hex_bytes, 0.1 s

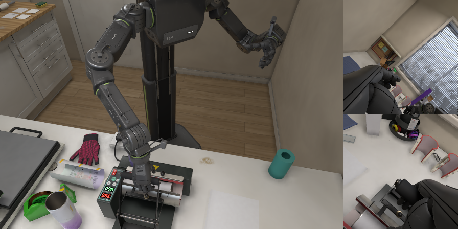R -70 732 427, 22 91 34, -11 37 -92, 39, tips 13 13 104, 18 66 105, 4 65 105, -10 66 102, -23 69 92. L 309 441 784, -93 2 -36, -36 -9 93, 81, tips 13 10 103, 18 -89 104, 3 -89 105, -11 -90 102, -24 -88 86. Camera 994, 0 70 72, 100 0 0

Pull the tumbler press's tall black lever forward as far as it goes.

7F17C589988880F84C81A800800800800800800800800800800800800800800800800800800800800800000800800800800800800800800800800800800800800800
